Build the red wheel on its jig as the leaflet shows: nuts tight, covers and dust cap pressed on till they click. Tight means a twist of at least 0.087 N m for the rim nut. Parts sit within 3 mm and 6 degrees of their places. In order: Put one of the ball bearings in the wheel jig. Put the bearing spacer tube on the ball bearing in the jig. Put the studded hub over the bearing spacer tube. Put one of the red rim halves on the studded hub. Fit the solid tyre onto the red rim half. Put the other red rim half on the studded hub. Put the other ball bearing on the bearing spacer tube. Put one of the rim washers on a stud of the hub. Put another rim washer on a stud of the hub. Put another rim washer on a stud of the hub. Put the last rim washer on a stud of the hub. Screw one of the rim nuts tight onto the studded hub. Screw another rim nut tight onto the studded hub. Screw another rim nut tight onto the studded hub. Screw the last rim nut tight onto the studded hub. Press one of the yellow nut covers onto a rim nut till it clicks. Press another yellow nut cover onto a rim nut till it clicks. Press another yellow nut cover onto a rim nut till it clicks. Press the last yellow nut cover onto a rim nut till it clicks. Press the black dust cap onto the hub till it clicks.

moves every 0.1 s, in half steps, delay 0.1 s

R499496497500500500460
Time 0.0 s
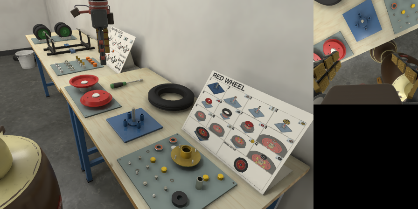C532 R450571450500600500520500402132e394466368

R508502490500500500460
R523514476500500500460
R543526462
R558536451
R568542441
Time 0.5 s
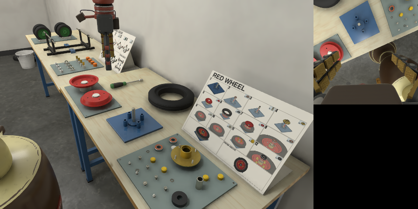C532 R457575445499600500520501402129e396467369

R570544440501500498460
R572542441501500498460
R570544440499500497460
R572544441499500497460
R572544441499500497460
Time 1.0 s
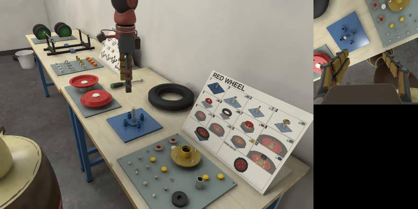C532 R476588430499600501520501402087e404469370

R573544439499500497464
R573544439
R572544441
R572544441
R572544441
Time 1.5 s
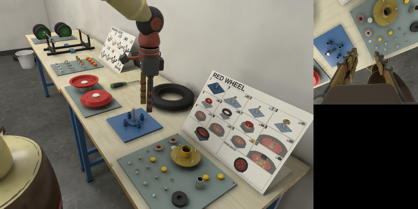C532 R496601415499600501519501402047e418474371

R572542441
R570542442
R566540445
R557536453
R546528461
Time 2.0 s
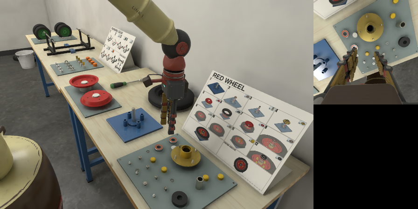C532 R515613400499600501519501402047e434482370

R528514476
R510502489
hold
hold
hold
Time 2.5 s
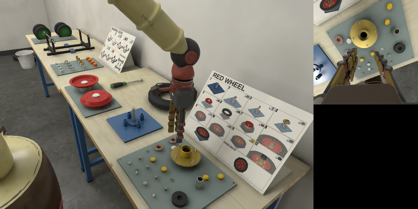C532 R520616396500600500519500402047e439485369

hold
hold
R499494497
hold
hold
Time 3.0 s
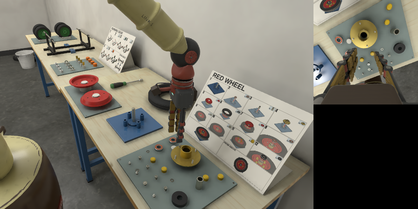C532 R520616396500600500519500402047e439485369

hold
hold
B498504500
B493513500
B488524500
B483533500
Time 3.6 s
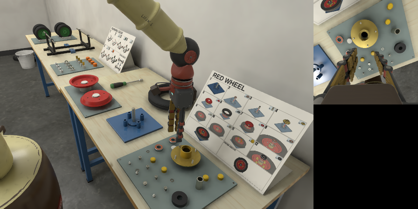C532 R519616397500600501519501402047e437485371

B481537501
B481536501
B485530500
B490519500
hold
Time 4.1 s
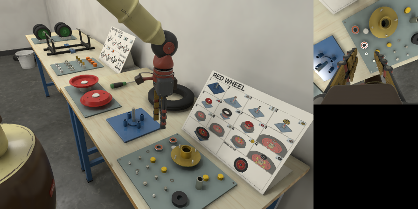C532 R506615414500600500520500402047e425485387

hold
hold
hold
hold
R496518501
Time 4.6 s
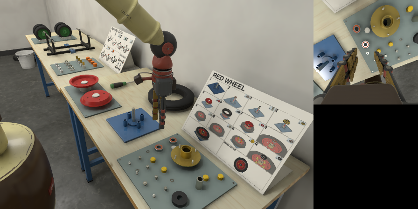C532 R505616415500600500520500402047e424485388

R499544496
R499572496
R501584498
R496588499
R496578499
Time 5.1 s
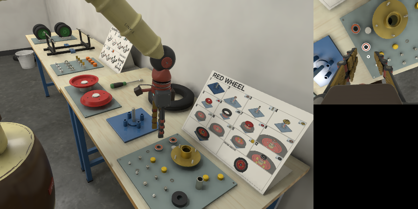C532 R505630415499600500520500402047e431491390

R496560499
R496542499
R499520497501500496500
hold
hold
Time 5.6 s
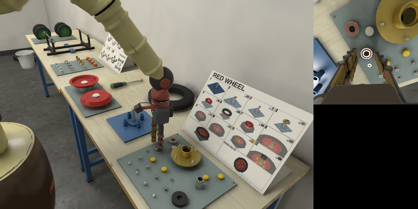C532 R505645415500600500520500402047e437499392

R498496499500500500500
hold
R501504498
R502510494
R500506494498500499500
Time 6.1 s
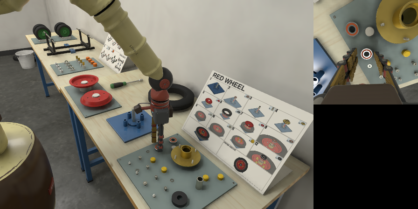C532 R505645415501600500519500402047e437499393

R499496497
hold
hold
hold
R499496497500500500479
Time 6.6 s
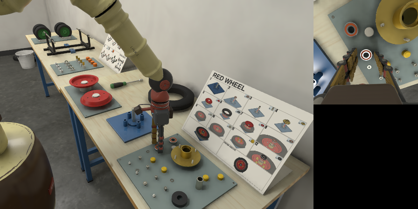C532 R506646415501600499519499402047e438499393

hold
R499496497
hold
hold
hold
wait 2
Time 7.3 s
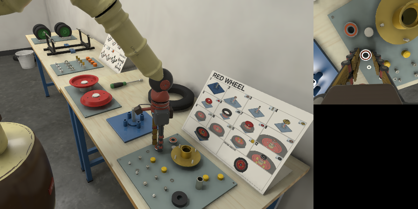C532 R506646415501600499519499402034e438499393

hold
R499496497503500499492
hold
R497496497500500500500
hold
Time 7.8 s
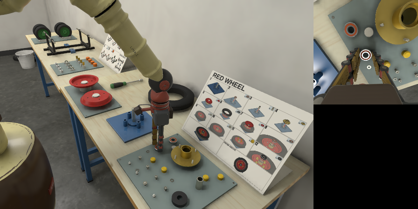C532 R506646415501600500519500402033e438499392

hold
hold
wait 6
R494478504
R488460510
R477448528500506500500
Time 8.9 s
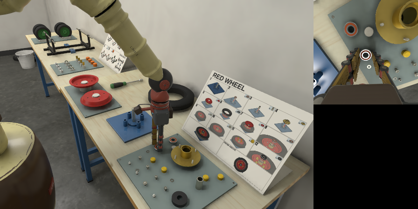C532 R505645415501600499519499402033e437498393

R465450545500514500500
R458448559500518500500
R453446566502518501500
R452444570501518503500
R449448571501520503500
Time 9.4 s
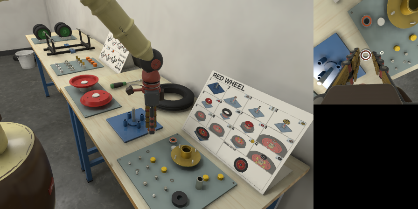C532 R496632428502600499508499400033e426490397

R450454574502520501500
R445464576502520501500
R448470575502520501500
R450476569501518503500
R458482557501516503500
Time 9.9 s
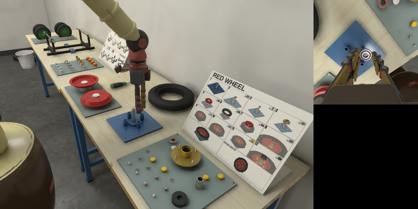C532 R483621448502600499490499401033e415485403

R467490544502514501500
R480504525
R490516511
R496514501
hold
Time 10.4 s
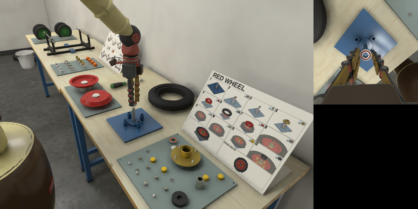C532 R475621459501600499481500402033e413485407

R499496497
hold
hold
R499502497
R501508496
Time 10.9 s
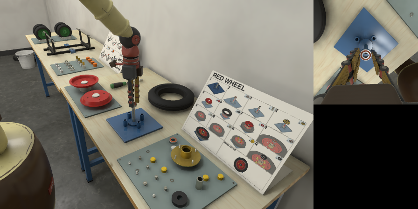C532 R475622459501600500481500402033e413486408

R499514496
R499518496
R499536497
R499558497
R499570497
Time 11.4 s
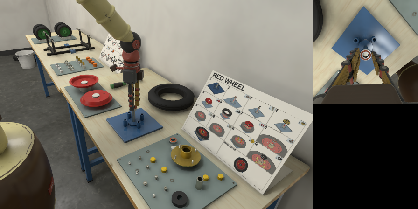C532 R476628459501600500481500402033e415488410

R499566497
R497546497
R497524497
R497506497
hold
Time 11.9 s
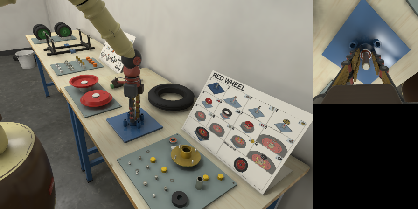C532 R476643459501600500481500402033e421496414

hold
R499496497500500500515
R499496497500500500508
hold
hold
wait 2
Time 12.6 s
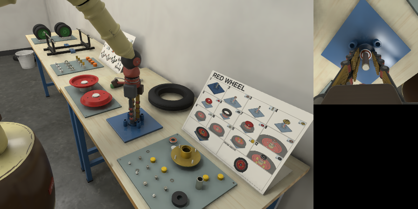C532 R476644459501600500481500402038e421496414

hold
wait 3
R499474497
R499448497500500500495
R499420497
R501410492
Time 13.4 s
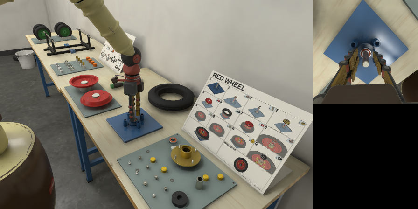C532 R476639459501600500481500402041e419493413

R512418479
R524440462
R541466440
R553484423
R559496413
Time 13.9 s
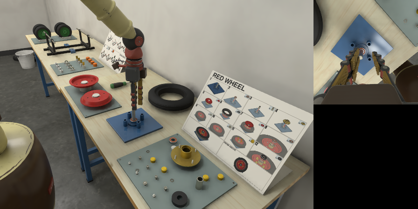C532 R481622451501600500481500402036e415485404

R559496411
R558496410
R557496412
R557498412
R559498411
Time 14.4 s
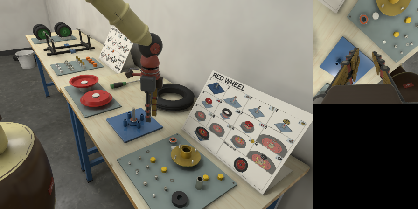C532 R497621428500600500481500402036e422486394

R559498411
R559498411
R559500411
R558504410
R557512412
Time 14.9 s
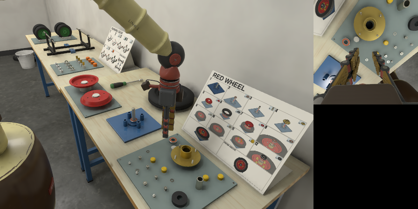C532 R513622405500600500481500402036e431490385

R558518415
R558524415
R557526416
R552528419
R548528426
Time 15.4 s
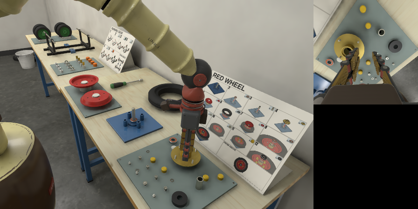C532 R529627383500600500481500402036e443498375

R538536441
R527544461
R514546479
R505538493
R498522499
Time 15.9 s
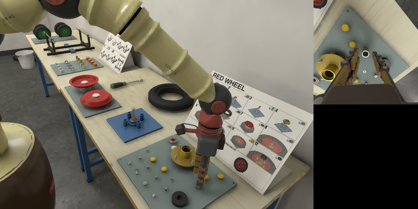C532 R539638369500600500481500402036e452509369

hold
hold
hold
hold
hold
